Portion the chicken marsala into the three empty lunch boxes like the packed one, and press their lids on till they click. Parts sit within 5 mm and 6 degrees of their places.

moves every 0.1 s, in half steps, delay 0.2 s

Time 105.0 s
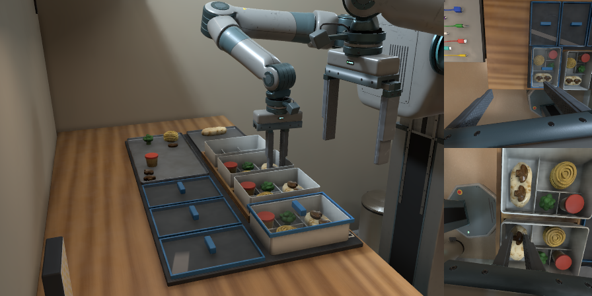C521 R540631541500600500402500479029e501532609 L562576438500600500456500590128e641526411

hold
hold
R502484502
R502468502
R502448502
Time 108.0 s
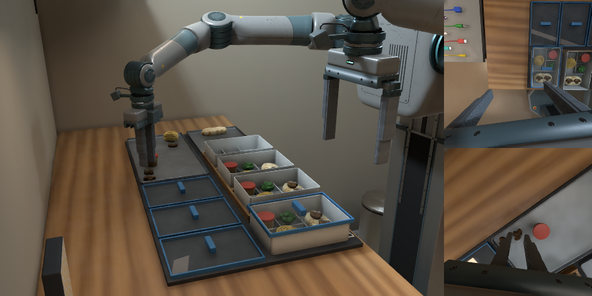C521 R445630554501600500545500589030e499540617 L562576438500600500456500590128e641526411

hold
hold
R504496501
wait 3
R504516501500502500500
R504532501500504500500
R504542501
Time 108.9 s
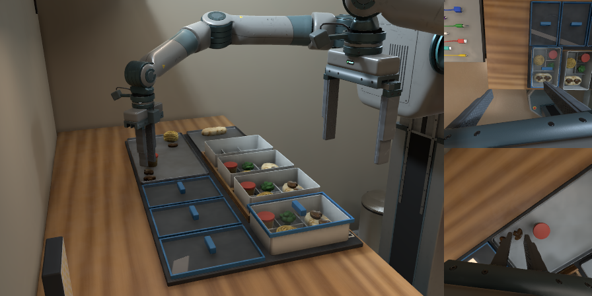C521 R446630554500600500545500589030e499539617 L562576438500600500456500590128e641526411

R502538500500504500500
R502526502
hold
hold
R502500502500500502496
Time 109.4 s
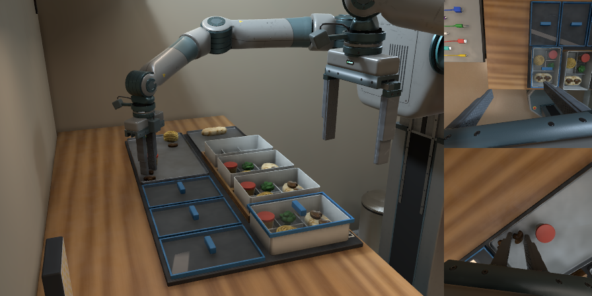C521 R446637554500600500547500588030e499543616 L562576438500600500456500590128e641526411

hold
hold
R502500502500500500500
hold
hold
R502484502
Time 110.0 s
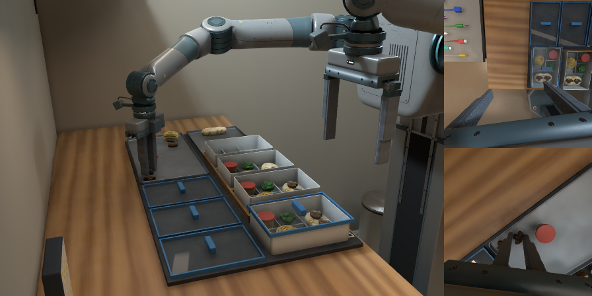C521 R446637554500600500547500588026e499544616 L562576438500600500456500590128e641526411

R506468501500496500500
R524446501500480500500
R549436500500460500500e501452527
R586438499500432500500e503442546
R616446499500410500500
R639460500500394498500
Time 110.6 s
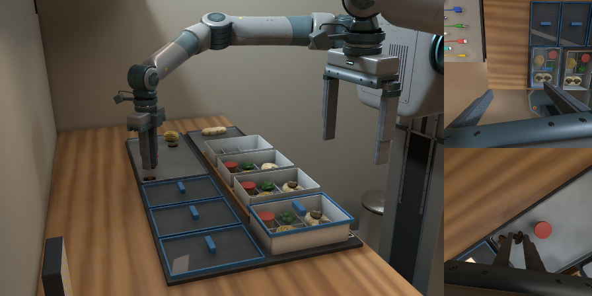C521 R448631554500600500540500592026e499539619 L562576438500600500456500590128e641526411

R649470500500388498500
R656478497500386498500
R656480497500384498500
R658484498500384498500
R656484497500384498500e504482511
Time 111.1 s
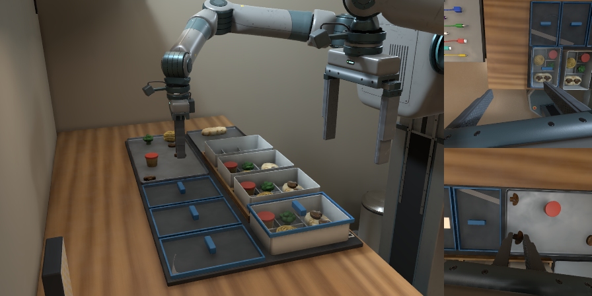C521 R474623553499600500474500596026e500530630 L562576438500600500456500590128e641526411

R656484497500384498500
R656484497500384498500
R658484496500384498500
R656486497500384498500e501484465
R647490498500384498500e498490459
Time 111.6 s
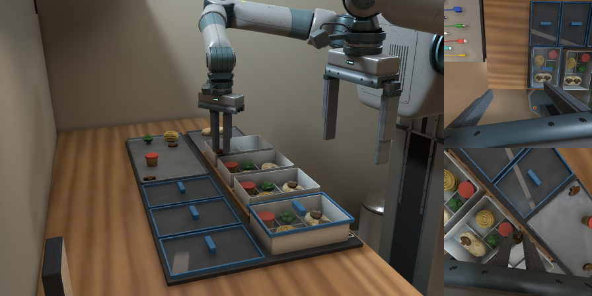C521 R504620552499600500413499549026e501526633 L562576438500600500456500590128e641526411

R633496499500388498500e500494449
R606508499500402498500
R580518500500422498500
R547518499500450498500
R524512501
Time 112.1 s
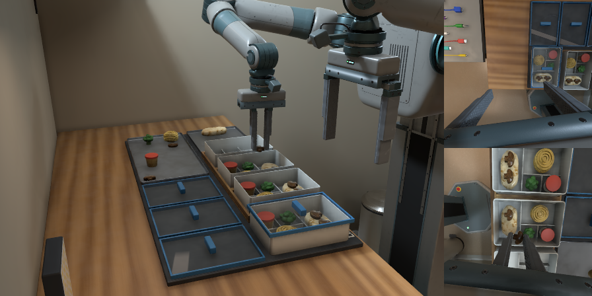C521 R531619551499600500403499475026e501523625 L562576438500600500456500590128e641526411

R510504502
hold
hold
hold
R501522504
